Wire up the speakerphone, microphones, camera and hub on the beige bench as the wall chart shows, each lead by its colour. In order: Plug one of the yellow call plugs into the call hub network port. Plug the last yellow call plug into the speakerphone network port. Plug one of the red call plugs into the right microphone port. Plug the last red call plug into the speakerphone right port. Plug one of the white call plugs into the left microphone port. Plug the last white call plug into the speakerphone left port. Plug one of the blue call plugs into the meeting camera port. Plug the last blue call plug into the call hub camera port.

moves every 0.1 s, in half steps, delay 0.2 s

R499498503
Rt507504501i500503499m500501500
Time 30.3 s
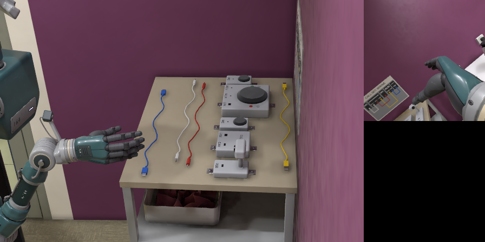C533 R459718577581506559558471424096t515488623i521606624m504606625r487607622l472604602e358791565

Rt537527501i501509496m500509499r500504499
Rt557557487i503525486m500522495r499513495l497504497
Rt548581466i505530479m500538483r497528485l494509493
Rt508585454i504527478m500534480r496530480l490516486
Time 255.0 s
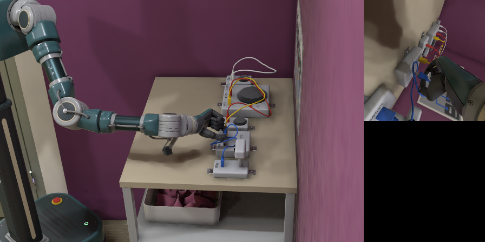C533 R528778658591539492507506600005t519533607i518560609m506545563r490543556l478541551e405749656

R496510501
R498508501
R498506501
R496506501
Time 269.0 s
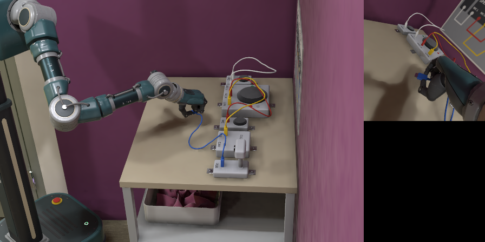C533 R501784702512598515588482545006t518532606i518561608m507545562r490543555l478543550e400744649

R522474442469474466500i502490495
R522476442469474466500t500510495
R523480443469472466500
R525482443467472467500
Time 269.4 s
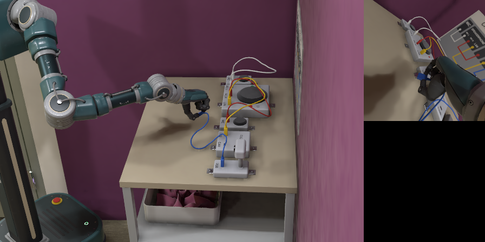C533 R507778690535594499571475565006t518532606i518561608m507545563r490543555l478543550e398737643

R527484442467474467500t501511495i502489494
R525486445467474467500t501510495i502490494
R523488445467472467500
R523492445467472467500
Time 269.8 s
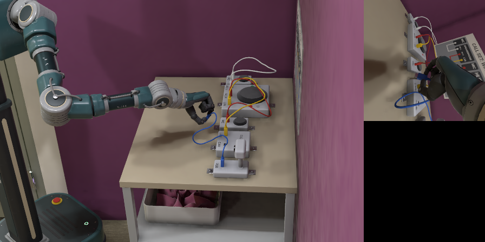C533 R515774676560579487548477585006t518533606i519561608m507545563r490543555l478543550e397732640

R526496447467472467500
R527502450468472469500
R527504461473476471500
R522510471477480476500
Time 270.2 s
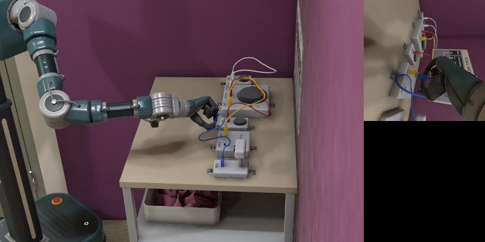C533 R521772664579559486526488596006t519532606i519561608m507545563r490543555l478543550e397740645

R517514481483488482500
R513514489490492491500
R507510495494496496500
hold
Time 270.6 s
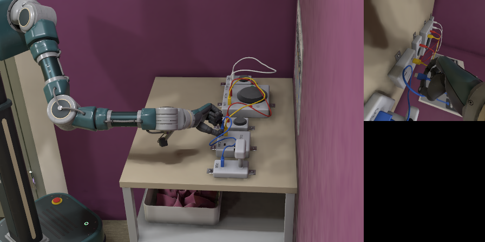C533 R526773658589544489513499599006t519533606i519561608m507545563r490543555l478543550e402745651

hold
hold
hold
hold
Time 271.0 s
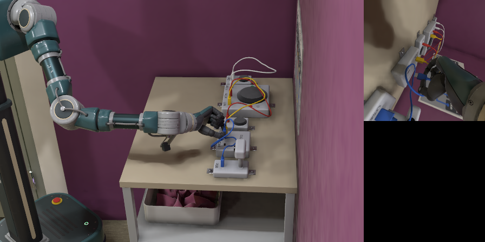C533 R527774658590543489512500599006t519532606i519561608m507545563r490543555l478543550e402746652

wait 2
R496504501506502498500
R496510499513502495500
R496516499517502494500
R496514501515502495500
R497514503509502497500
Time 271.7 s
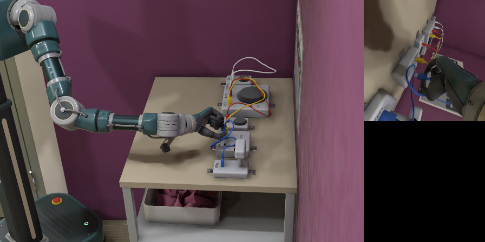C533 R527776658590542491513494599006t519532606i519561608m507545563r490543555l478543550e402749655

R497512503
R498510501
R498510501
R498510501
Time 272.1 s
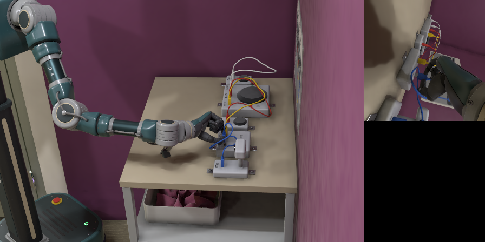C533 R527779658591540493513488598006t519532606i519561608m507545563r490543555l478543550e402751657

R496508501502500499500
R496508501t501512494i501488494l501499501
R496508501t501514493i501486493
R498506501501500502500t502516492i502484491
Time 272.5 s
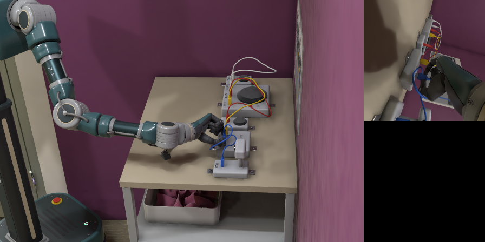C533 R527780658591540493513487598006t518533606i519561608m507545563r490543555l478543550e403752658

Rt503518490i504482489
Rt503520489i504480488
Rt503522487i502479486
hold
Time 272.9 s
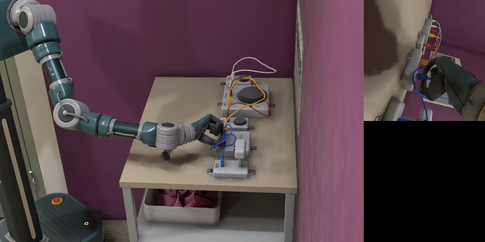C533 R527780658591541493514487598005t516533606i519561608m507545563r490543555l478542551e403752658

R497502503i505478485
R497508503502500499500
R499514503506500498500
R499520503508500499500
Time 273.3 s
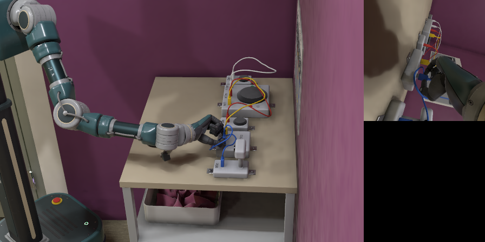C533 R527781658591541493514487598005t515533606i518561609m507545563r490543555l478542551e403752658

R496524501509500501500
R496526501509500501500
R496528501509500501500
R494526502506500500500
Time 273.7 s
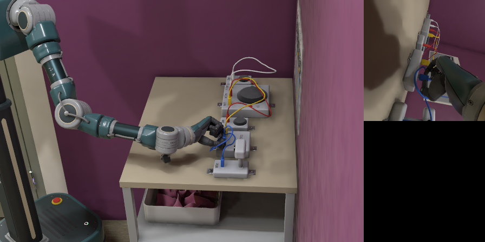C533 R527782658592540495513482597005t513534606i518562609m507545563r490543555l478542551e404753660

hold
hold
R497510503493500505500
R499504504487500505500
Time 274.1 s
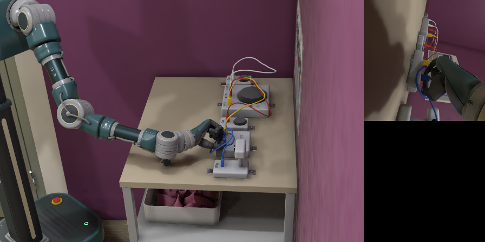C533 R527783658592539497513477596005t512534606i518562609m507545563r490543555l478542551e406754662

R499498504486500503500
R499492504488500502500
hold
R499492504497500499500t507521488i504479486
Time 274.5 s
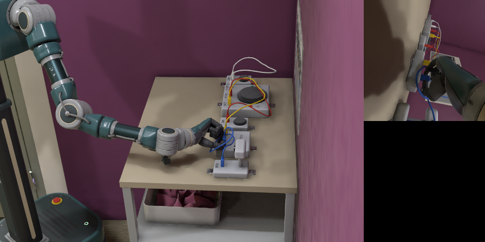C533 R527783658591541494513485598005t513534606i518561609m507545563r490543555l478542551e404753660

R499494503
Rt506523486i504478484
hold
R499504503
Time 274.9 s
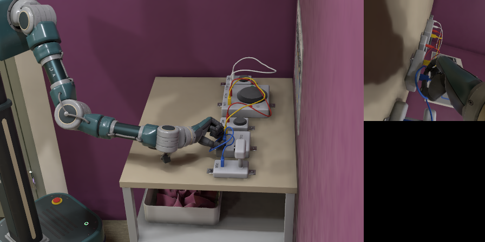C533 R527783658591541493513487598005t515533606i519561609m507545563r490543555l478542551e403753659

R499510503i504478485
Rt505518490i503482488m500499502r500499502l500500501
R499504503t504507497i501494495m500499506r500497503l500499503e502494495
R499502503t504496500i500504498m500500508r500498508l500499505e502494493
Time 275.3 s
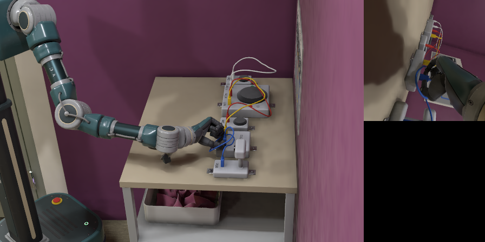C533 R527783658591540493513487598005t514533606i518561609m507545563r490543556l478542551e404753660

Rt503493501i499507499m500500506r500497506l501498507e502498499
Rt503492502i499508500m500500505r500500502
Rt501495500i499504500m500499504r500500502l501499503
Rt500499499i500501500
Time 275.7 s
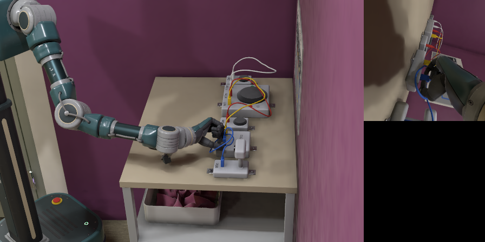C533 R527784658591541493513487598012t517528607i518566607m507544571r490539563l478540558e404752659

Rt499501499i500499500r500500502
R497498499i500500501r500500502
R496498499t500503499i500498499m500500499r500501501
Rt501505498i501495498m500500497r500501498l500500498
Rr500500497l501500497
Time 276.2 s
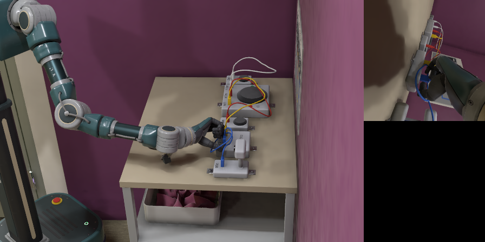C533 R527783658591541493513487598015t517526606i517568608m507543574r490540565l479539560e404752659

Rt500502500i500498500m500500497r500500497
Rm500500497r500500497l501500497
R492494501t500499501i500501501m500500497
R475486502r500501499l500501499
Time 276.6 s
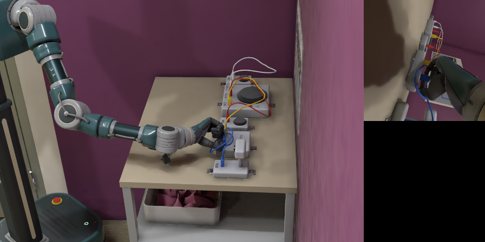C533 R527783658591541493513487598008t518531605i518564606m507543571r490540562l479539557e403752659

R457474504t500500501i500500501m500501500
R441460508t499496501i499503501m500500506r500500504l500500504
R431446509499502498500t499494501i499505501r500500504
R425434509t499490502i499510500l500499503
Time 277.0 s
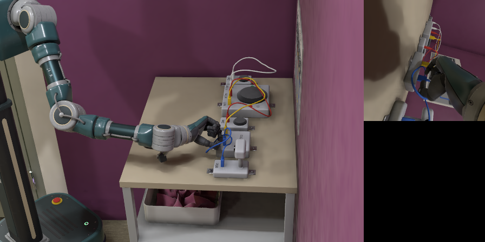C533 R522781658591541493513487598009t518530606i518564607m507544569r490541561l479540555e398753657

R427426508t498488502i498512501r500500502e424474463
R432420511t499491501l500500501
R438422511497498499500i499505501
R448432509t500498500
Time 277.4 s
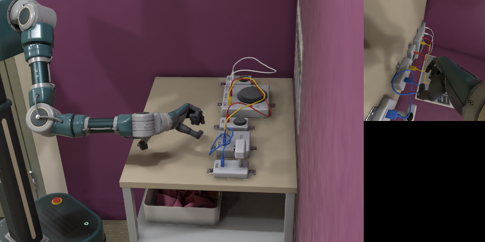C533 R506766660591540492514487598028t516517608i516577608m507543574r490540565l479539559e377748648

R461444509
R473460507
R483474506
R493488505
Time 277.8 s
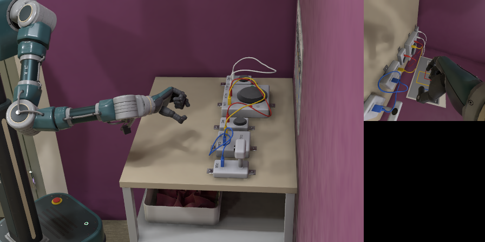C533 R496753661591540492514488598032t516514608i515579609m507543574r490540566l479539560e368743644

R499496503
hold
hold
hold
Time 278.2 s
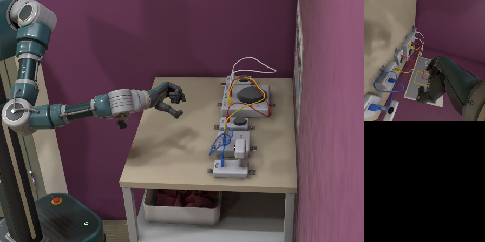C533 R494751662591540493513488598032t516514608i515579609m507543574r490540566l479539560e368743644

hold
R500500506
hold
hold
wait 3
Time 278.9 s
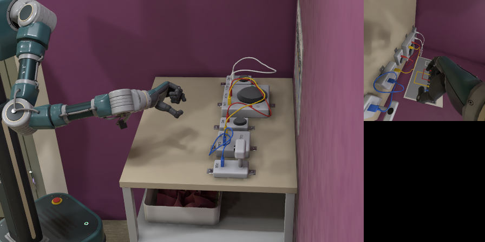C533 R494751662591540492513488598032t516514608i515579609m507543574r490540566l479539560e368743644

hold
hold
hold
hold
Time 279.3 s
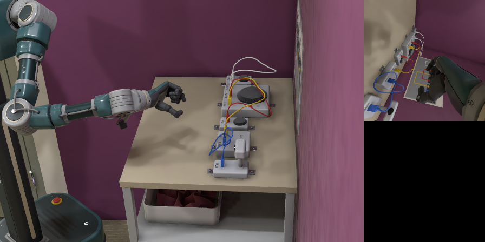C533 R494751662591540493513488598032t516514608i515579609m507543574r490540566l479539560e368743644

hold
hold
hold
hold
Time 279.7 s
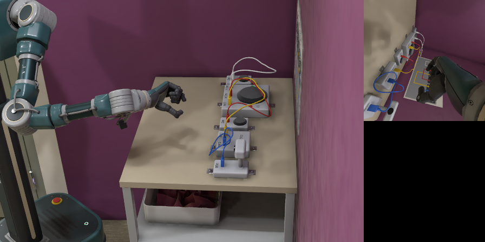C533 R494751662591540493513488598032t516514608i515579609m507543574r490540566l479539560e368743644

done
